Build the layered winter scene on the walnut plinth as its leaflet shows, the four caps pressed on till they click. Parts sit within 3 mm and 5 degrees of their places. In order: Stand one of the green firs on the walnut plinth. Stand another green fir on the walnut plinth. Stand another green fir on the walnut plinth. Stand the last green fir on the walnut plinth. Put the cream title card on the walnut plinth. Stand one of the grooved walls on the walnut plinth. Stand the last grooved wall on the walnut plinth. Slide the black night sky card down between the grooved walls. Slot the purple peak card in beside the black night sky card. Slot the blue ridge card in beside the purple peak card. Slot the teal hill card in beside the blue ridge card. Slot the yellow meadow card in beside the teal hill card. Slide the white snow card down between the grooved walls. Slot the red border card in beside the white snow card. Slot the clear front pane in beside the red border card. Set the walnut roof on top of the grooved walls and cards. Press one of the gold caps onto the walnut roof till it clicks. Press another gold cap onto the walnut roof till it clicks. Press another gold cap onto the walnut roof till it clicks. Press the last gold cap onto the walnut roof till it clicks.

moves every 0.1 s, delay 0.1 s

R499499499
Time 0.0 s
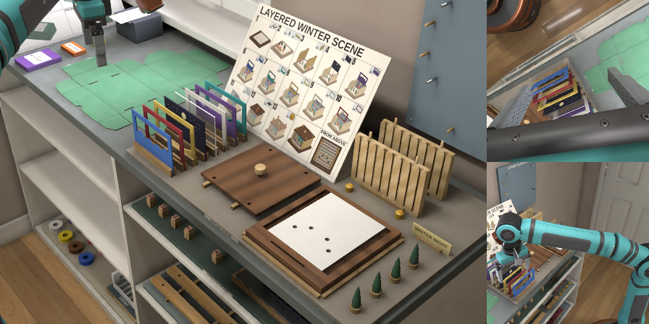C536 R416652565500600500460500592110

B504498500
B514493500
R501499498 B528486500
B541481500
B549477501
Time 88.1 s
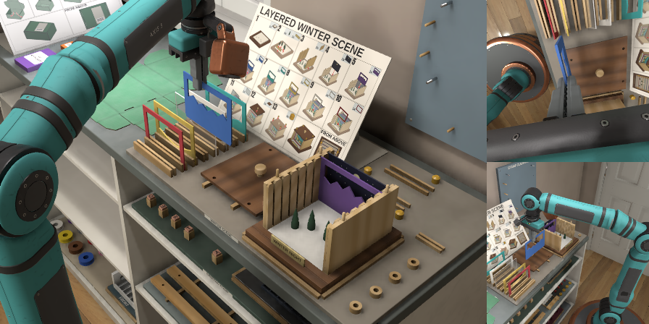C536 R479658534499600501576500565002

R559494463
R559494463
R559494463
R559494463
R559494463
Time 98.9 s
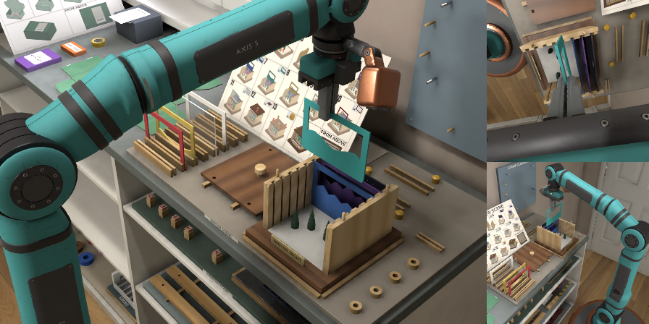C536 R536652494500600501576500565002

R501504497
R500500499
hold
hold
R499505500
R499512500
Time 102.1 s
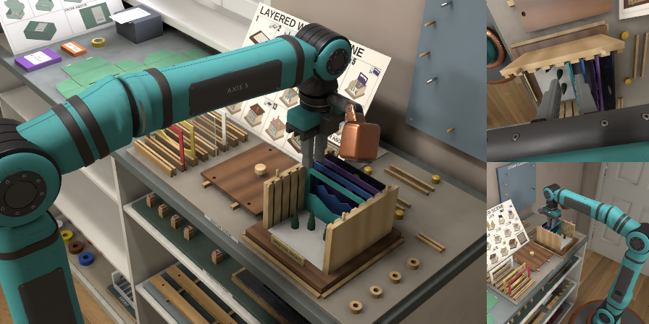C536 R526678502501600500576500565022

R446499546
R445502546
R445504547
R445504547
R446504547
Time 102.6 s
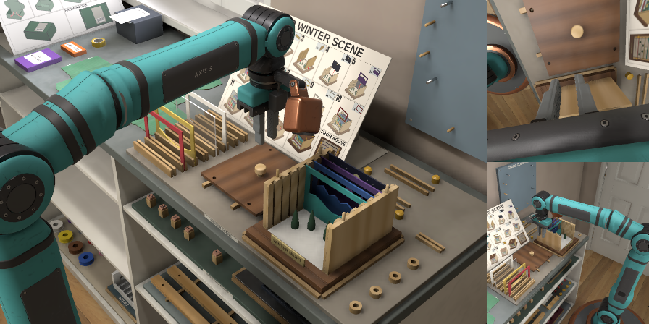C536 R503678522501600499576500565022

R446504546
R446504546
R445504547
R445503547
R445503547
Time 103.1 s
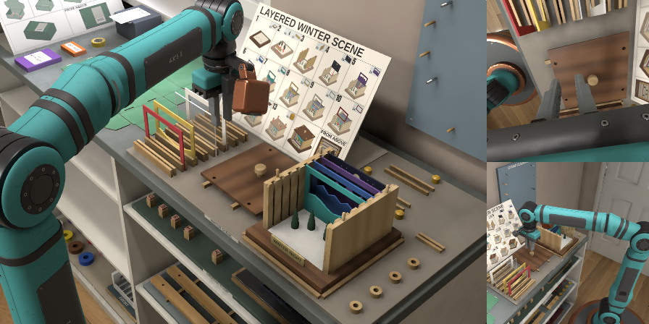C536 R480680543501600499576500565022

R446504546
R447505545
R449505543
R456505538
R464506530
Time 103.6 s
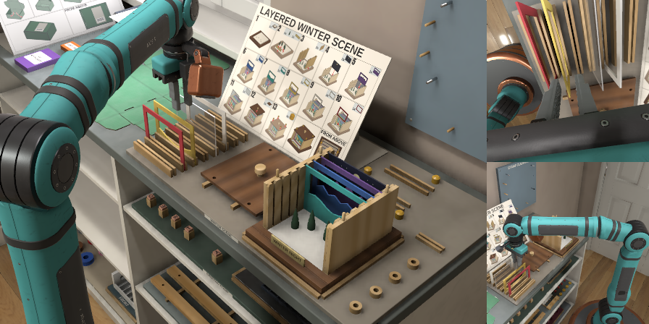C536 R458682562501600499576500565022

R477507519
R487509510
R494506503
hold
R499500499
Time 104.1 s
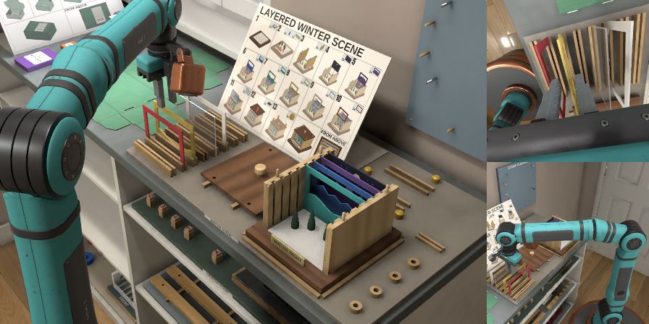C536 R452686567500600500576500565022

hold
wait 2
R499507499
R499514499
R499519499
R500518499
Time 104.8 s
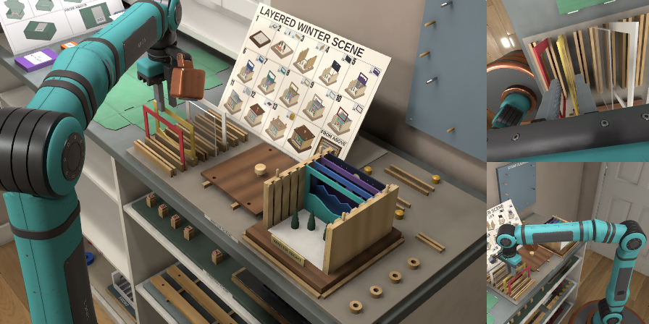C536 R452690567500600500576500565022

R500512499
hold
hold
hold
R499499498501500500478
hold
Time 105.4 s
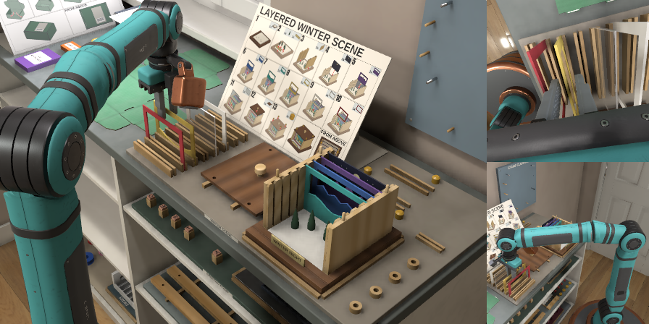C536 R452693567500600500576500565022

hold
hold
R500495499
R500489499
R501476498
